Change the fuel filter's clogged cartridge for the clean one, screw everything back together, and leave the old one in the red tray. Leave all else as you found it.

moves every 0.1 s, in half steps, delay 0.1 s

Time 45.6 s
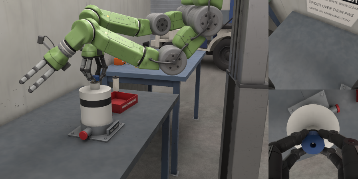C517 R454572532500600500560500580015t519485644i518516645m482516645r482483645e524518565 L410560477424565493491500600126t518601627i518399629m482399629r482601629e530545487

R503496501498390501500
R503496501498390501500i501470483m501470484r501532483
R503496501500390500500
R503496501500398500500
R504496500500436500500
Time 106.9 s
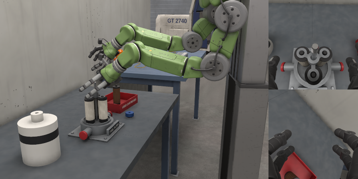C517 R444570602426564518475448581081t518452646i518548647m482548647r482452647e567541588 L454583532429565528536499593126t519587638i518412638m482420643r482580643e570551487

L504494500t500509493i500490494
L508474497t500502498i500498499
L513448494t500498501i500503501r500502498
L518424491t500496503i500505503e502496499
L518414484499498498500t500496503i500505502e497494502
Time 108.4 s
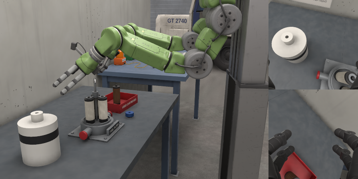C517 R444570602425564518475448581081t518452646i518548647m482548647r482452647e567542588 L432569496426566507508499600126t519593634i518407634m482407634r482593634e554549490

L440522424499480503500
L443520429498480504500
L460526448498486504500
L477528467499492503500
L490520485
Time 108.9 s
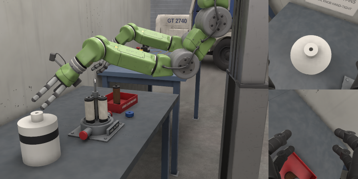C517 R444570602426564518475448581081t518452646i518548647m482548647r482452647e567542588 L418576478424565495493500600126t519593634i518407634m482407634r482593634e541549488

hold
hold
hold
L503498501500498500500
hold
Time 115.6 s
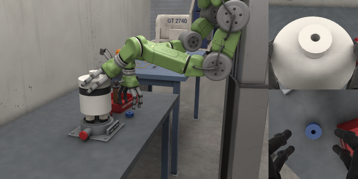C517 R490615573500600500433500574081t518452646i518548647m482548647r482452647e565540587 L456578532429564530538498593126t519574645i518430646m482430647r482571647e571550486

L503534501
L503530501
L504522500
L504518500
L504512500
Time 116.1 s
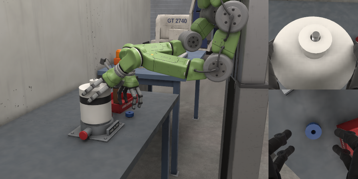C517 R490615573500600500433500574081t518452646i518548647m482548647r482452647e565540587 L456588532429564530538498593126t519575645i518430646m482430647r482571647e572551486

L504510500
L504504500
hold
hold
L503502498t500459505m499570496r499436499
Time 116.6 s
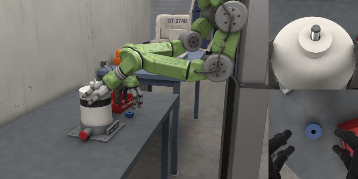C517 R491615573500600500433500574081t518452646i518548647m482548647r482452647e565540587 L456590532429564530538498593126t519575645i518430646m482430647r482571647e572551486

L502496499
hold
hold
hold
L504496500500500500500
hold
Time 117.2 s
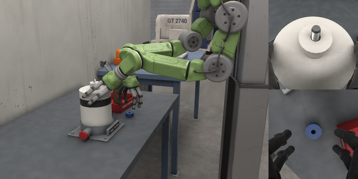C517 R490615573500600500433500574081t518452646i518548647m482548647r482452647e565540587 L456590532430564530538499593126t519575645i518430646m482431647r482571647e572552486

hold
hold
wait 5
R502516499t500506500i500495500m500495500r500505500 L502502499t500477505i500537505m500539504r500464505
R499534498501502502500t500512500i500490500m500490500r500510500 L502504499503500501500t500498501i500504502m500504501r500497501
R499544498t500512500i500488500m500488500r500512500 L502506499t500501500i500500501m500499500r500501500
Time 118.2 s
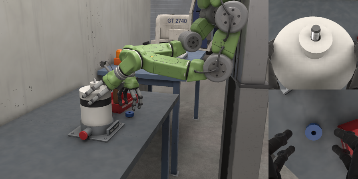C517 R491618573500600500433500574075t518455646i518546647m482546647r482454647e565541587 L456590532429564530538498593126t519576644i518430646m482430647r482572646e572551486

R499546498498502501500t500511500i500488500m500488500r500512500 L502506499502498499500t500501501i500499501m500498501r500501501
R497538499498502501500t500511500i500488500m500488500r500512500 Lt500500501i500500501m500499500r500501500
R500528500t500511500i500488500m500488500r500512500 Lt500500501i500501501m500498500
R502514499t500512500i500488500m500488500r500512500 Lt500503498i500495498m500492496r500506497
R500504500t500511500i500488500m500488500r500512500 L502502499502498499500t500508494i500488493m500486492r500513491
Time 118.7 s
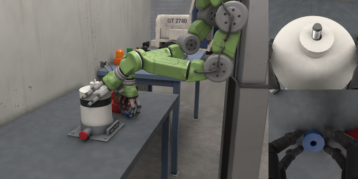C517 R490628572500600500434500575037t518474646i518527647m482527647r482473647e563544586 L456590532429564530537497593126t519581644i518424645m482426647r482576646e572552486

Rt500509498i500486496m500486496r500514496 Lt500515488i500481487m500483488r500518488
R503498501500498500500t500501500i500498500m500498500r500502500 Lt500515487i500481487m500481487r500519487
Rt500504499i500494498m500493498r500506498 L503498501r500513492
Rt500515494i500480492m500479491r500522491 Lt500503497i500494496r500506496
Rt500525488i500466482m500465481r500535481 L503498501502498499500m500497498
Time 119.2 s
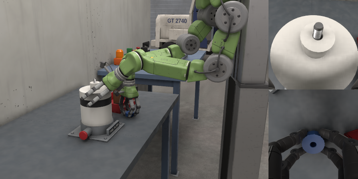C517 R490628572500600500433500575020t519482646i518518646m482518646r482482646e563544586 L456591532429564530536496593126t519598629i518403632m482403632r482598631e572552486

R500498500500498500500t500525487i500466481m500465480r500536480
Rt499522489i500469483m500468483r500532483
Rt499519491i500471485m500471485r500529485
Rt499518492i500473487m500472487r500528487
Rt499517492i500474487m500473487r500527487
Rt499517493i500475488m500474488r500526488 L503496501
Rt499516493i500475489m500475489r500525489 L506480498
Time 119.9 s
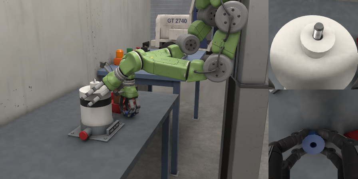C517 R490628572500600500433500574016t519485645i518516645m482517645r482484645e562544586 L456591532430565530535495594126t519598629i518402631m482402631r482598631e572552486

R502496499i500476489 L510460496
R502480499t499516493m500476489r500524489 L516440495
R502458499t499515493i500477490m500477490 L515422493
R502432499i500478490r500523489 L505412482500498500500
R501414497t499515494r500523490 L491414468500494500500
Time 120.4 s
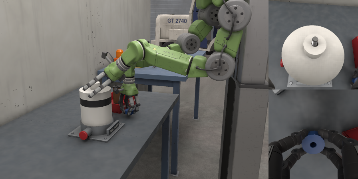C517 R490624572500600500433500574016t519484645i518516645m482517646r482483646e563543586 L458578531429564530535495594126t519598629i518402631m482402631r482598631e574550485

R499402498 L468436449499488498500
R499396498 L449462435496484498500
R498394497i500479491m500478491r500522490 L436480429496482498500
R498396497 L433490429497482499500
R498394497t499514494i501480491m501479491r501521491 L432492427497482499500
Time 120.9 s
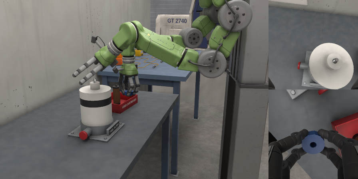C517 R489598572499600500433500574016t519484646i518516645m482517646r482483646e565536587 L448564516428566521525496597126t519598629i518402631m482402631r482598631e565548489

R497394495 L432492427497480499500
R490396485t499513494i501481492m501480491r501520491 L433492429497480502500
R478404473i501481492 L433492429497482502500
R459426455500498500500e446446482 L433494429497482502500e466498498
R446448437e431462473 L434494430497480502500e436494493
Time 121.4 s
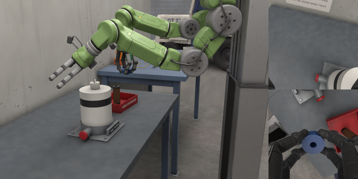C517 R486570568499600500433500574016t519484646i518516646m482517646r482483646e560524585 L429562496425566507508498600126t519598629i518402631m482402631r482598631e548547490

R438472428500496500500t499514494i501479491m501478491r501522491e421484465 L438494435498482501500e462498496
R433490424e420486461 L444494441499484503500e449490490
R431496421500498500500e423474457 L457492454498488501500e459490491
R433498421498498501500e426468455 L473496469498492501500
R437496426498496504500e430470457 L489496486
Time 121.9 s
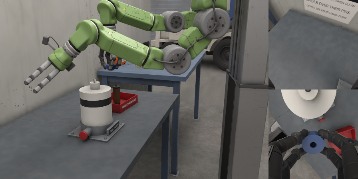C517 R469563549501600501431500572016t519484646i518516646m482517646r482483646e539516575 L413561479424565495493499600126t519598629i518402631m482402631r482598631e533545488

R444498434i501480492m501479491r501521491e435480458 Le494498499
R457508451
R472518471
R489514486
R499506498
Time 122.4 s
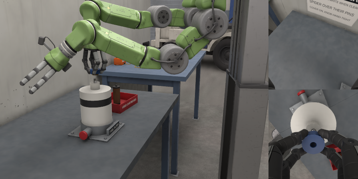C517 R455565532500600501430500571016t519484646i518516646m482517646r482483646e525511565 L411560476424565494491500600126t519598629i518402631m482402631r482598631e532544487

L504498502
Ri501481492m501480492r501520492
hold
hold
R502500503
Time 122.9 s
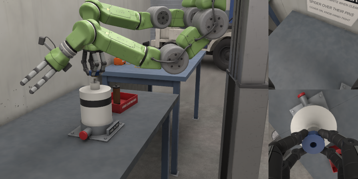C517 R454566532499600500430499571016t519484646i518516646m482517646r482483646e525511565 L411560476424565494491500600126t519598629i518402631m482402631r482598631e532544487

L502498503
R503498505
hold
hold
hold
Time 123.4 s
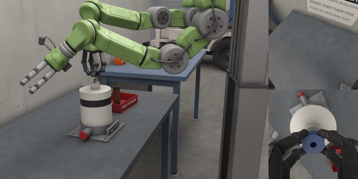C517 R454566532499600500430499571016t519484646i518516646m482517646r482483646e525511565 L411561477424565494491500600126t519598629i518402631m482402631r482598631e532544488

R503506501
R502512499
R503516501
R504514502
R504514502t499513494i501481492m501480491r501520491
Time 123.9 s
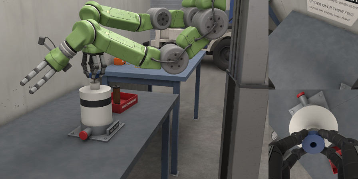C517 R454569532499600500430499571016t519484646i518516646m482517646r482483646e525513565 L411561477424565494491500600126t519598629i518402631m482402631r482598631e532544487

R501514502500506500500i501481492m501480491r501520491
R501508502500546500500i501481492m501480491r501520491
R503500501498588501500t499514494i501480492m501479491r501521491
R503500501498606501500t499515493i501478490m501477490r501522490
R503500501499610498500i501478490m501476490r501523490
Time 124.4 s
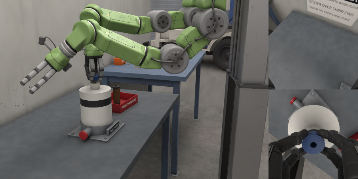C517 R454571532499600500466500594016t519484645i518516646m482517646r482484646e525516565 L411560477424565494491500600126t519598629i518402631m482402631r482598631e532544488

R503500501499610498500i501478490m501477490r501523490
R503500501500610500500i501478491m501477490r501523490
R503500501500610500500t499515493i501478490m501476489r501523490
R503500501498610501500i501477490m501476489r501523490
R503500501498610501500i501477490m501476489r501523490
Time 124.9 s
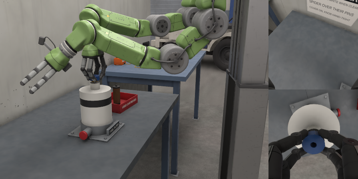C517 R454571532500600500564500577016t519485645i518516646m482517646r482484646e524520565 L411560477424565494491500600126t519598629i518402631m482402631r482598631e532544488

R503500501500610500500i501477490m501476489r501523490
R503500501500610500500t499516493i501477490m501476489r501523489
R503500501498612501500i501477490m501476489r501523489
R503500501498612501500i501477490m501476489r501523489
R503500501498610501500i501477490m501476489r501523489
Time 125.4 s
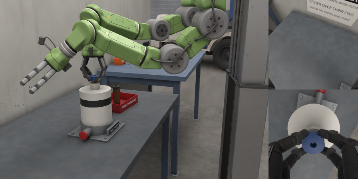C517 R454571532499600500598501482016t519484645i518516646m482517646r482484646e524525565 L411561477424565494491500600126t519598629i518402631m482402631r482598631e532544487

R503500501497610499500i501478490m501476489r501523489
R503500501499610498500t499515493i501478490m501476489r501523489
R503500501500610500500i501478491m501477490r501523490
R503500501498610501500i501478490m501476489r501523489
R503500501498610501500t499516493i501477490m501476489r501524489
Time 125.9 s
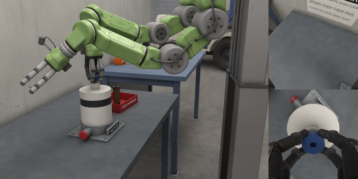C517 R455571532499600500535501406016t519484645i518516645m482517646r482484646e523528564 L411561477424565494491500600126t519598629i518402631m482402631r482598631e532544487

R503500501500610500500i501477490m501476489r501524489
R503500501500610500500i501477490m501475489r501524489
R503500501498610501500i501477490m501475489r501524489
R503500501498610501500i501477490m501476489r501524489
R503500501498610501500i501477490m501476489r501524489
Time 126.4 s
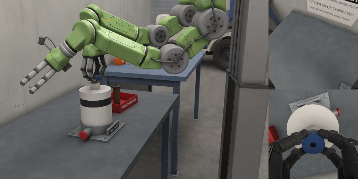C517 R455571532499600500436500423016t519484645i518516645m482517646r482484646e522531564 L411561477424565494491500600126t519598629i518402631m482402631r482598631e532544487

R503500501498610501500i501477490m501476489r501524489
R503500501500602500500i501477490m501476489r501524489
R503500501500564500500i501478490m501476489r501523489
R503500501498522501500i501477490m501476489r501523489
Ri501478490m501476489r501523489
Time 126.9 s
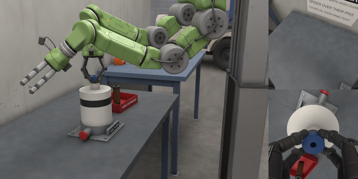C517 R455571532499600500400499493016t519484645i518516645m482517646r482484646e521533564 L411561477424565494491500600126t519598629i518402631m482402631r482598631e532544488

R503500501500500500500i501477490m501476489r501523489
Ri502477490m501476489r501523489
Rt499512495i501483493m501481493r501518493
R503500501500496500500t500504498i500494498m500493498r500506498
Rt500499500i500501500m500501500r500499500
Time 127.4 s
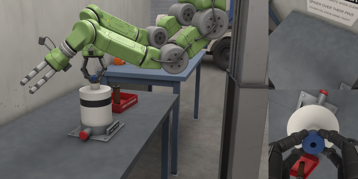C517 R455571532499600500400499493016t519484645i518516646m482517646r482483646e521533564 L411560477424565494491500600126t519598629i518402631m482402631r482598631e532544488

R503500501500496500500t500499500i500501500m500501500
R503500501500494500500t500499500i500501500m500502500r500499500
R503500501500488500500t500498500i500502500m500502500r500499500
R503500501500476500500t500494500i500506500m500506500r500494500
R502500503500444500500t499488501i500512500m500511500r500489500
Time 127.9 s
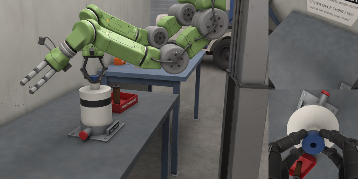C517 R455572532500600500401500485023t519481645i518520646m482520646r482480646e521533564 L411561477424565494491500600126t519598629i518402631m482402631r482598631e532544487

R502498503501412502500i500509501m500511500r500489500
R502496503501398502500t500495500m500506500r500494500
R503498501500394500500t500499500m500501500r500499500
R503498501500394500500
R502498503500394500500
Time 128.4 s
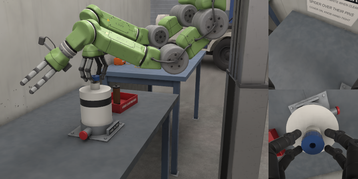C517 R454572532499600500447500415043t518471646i518529647m482531646r482470646e522532564 L411560477424565494491500600126t519598629i518402631m482402631r482598631e532544487

R502498503500394500500e501482502 Le497502499
R503498501500396500500
R503498501501396502500
R504498502501394502500
R504498502500394500500
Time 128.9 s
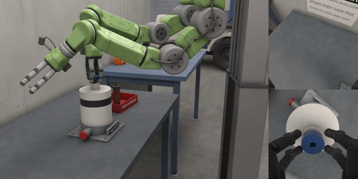C517 R454572532499600500543500409043t518471646i518529647m482530646r482470646e523528564 L411561477424565494491500600126t519598629i518402631m482402631r482598631e532544487

R502498503502394499500
R501498502501394502500
R503498501501396502500
R504500502500394500500
R504498502500394500500
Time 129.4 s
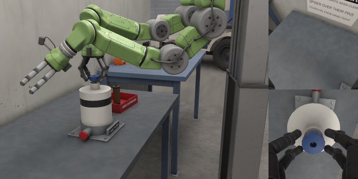C517 R454572532499600500599501487043t518471646i518529647m482530646r482471646e524525565 L411561477424565494491500600126t519598629i518402631m482402631r482598631e532544487

R502498503501394502500
R503498501501396502500
R503498501500396500500
R501498502500394500500
R502498503500394500500
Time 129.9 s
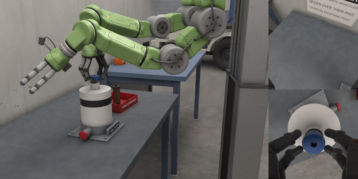C517 R454571532499600500564501577043t518471646i518529647m482530646r482471646e524522565 L411561477424565494491500600126t519598629i518402631m482402631r482598631e532544487

R504498502501394502500
R504500502501394502500
R503498501500394500500
R501498502500396500500
R502498503500402500500
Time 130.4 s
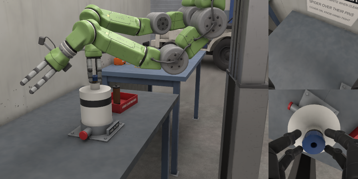C517 R454572532500600500469500595043t518471646i518529647m482530646r482471646e524518565 L411560477424565494491500600126t519598629i518402631m482402631r482598631e532544487

R502498503501438502500
hold
R504500502500498500500
hold
R503498501t500502500i500497500m500498500r500502500
R503498501500502500500t500508500i500491500m500492500r500508500
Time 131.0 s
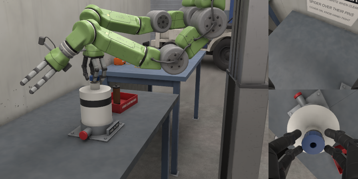C517 R454572532499600500437500578043t518471646i518529647m482530646r482471646e525516565 L411561477424565494491500600126t519598629i518402631m482402631r482598631e532544487

R504498502500504500500t500511500i500488500m500488500r500511500
R504498502500506500500t500510500i500494500m500489500r500510500
Rt500504500i500494500m500495500r500504500
R501500502500504500500t500501500i500497499m500499500r500501500
R501500502500512500500t500512495i500479492m500481493r500517493
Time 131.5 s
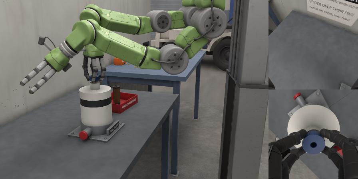C517 R455571532499600500439499580023t518481647i518520647m482520647r482480647e525516565 L411561477424565494491500600126t519598629i518402631m482402631r482598631e532544487

R504500502500550500500t500523489i500466482m500467483r500533484
R503498501498590501500t500527486i500463478m500463478r500537479
R503498501498606501500t500524488i500466481m500467481r500532482
R503496501498610501500t499522489i500468483m500468483r500530484
R503496501500610500500t499521490i500469484m500470484r500529485
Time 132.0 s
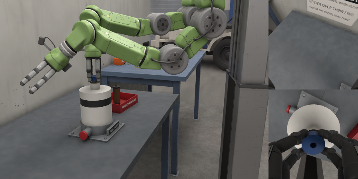C517 R455572532499600500502500600016t520484645i518516645m482516645r482484645e525518565 L411561477424565494491500600126t519598629i518402631m482402631r482598631e532544487

R503496501500610500500
R503496501498610501500t499520490m500470485r500528486
R503496501498610501500
R503496501498610501500i500470484m500471485
R503496501498610501500
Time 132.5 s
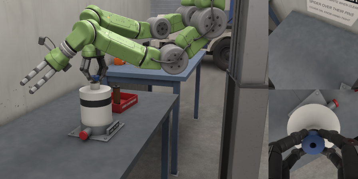C517 R455572532499600500588501548017t520484645i518516646m482516645r482484645e524523565 L411561477424565494491500600126t519598629i518402631m482402631r482598631e532544487

R503496501500610500500
R503496501499610498500
R503496501498610501500
R503496501498610501500
R503496501498610501500
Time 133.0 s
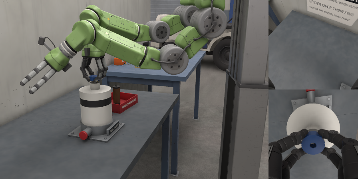C517 R455572532499600500586501449017t520484645i518516645m482516645r482484645e523527565 L411561477424565494491500600126t519598629i518402631m482402631r482598631e532544488

R503496501498610501500
R503496501500610500500
R503496501500610500500
R503496501498610501500
R503496501498610501500
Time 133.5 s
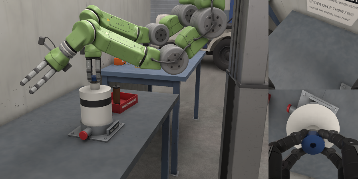C517 R454572532499600501499501400017t520484645i518516645m482516645r482484645e523530564 L411561477424565494491500600126t519598629i518402631m482402631r482598631e532544487

R503496501498610501500t498521490i501470485m501471485r501529485
R503496501498610501500
R503496501498610501500
R503496501498610501500i501470485m501471485r501528486
R503496501500610500500i501471485m501471485r501528486
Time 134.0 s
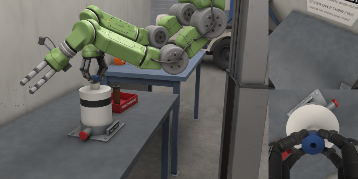C517 R454572532499600500413499451017t519484645i518516645m482516645r482484645e522532564 L411561477424565494491500600126t519598629i518402631m482402631r482598631e532544487

R503496501500604500500i501471485m501471485r501528486
R503496501498564501500t499520490i501471485m501471485r501528486
R503496501498522501500i501471485m501471485r501528486
Ri501471485m501471485r501528486
Rt499521490i501470485m501470485r501528486
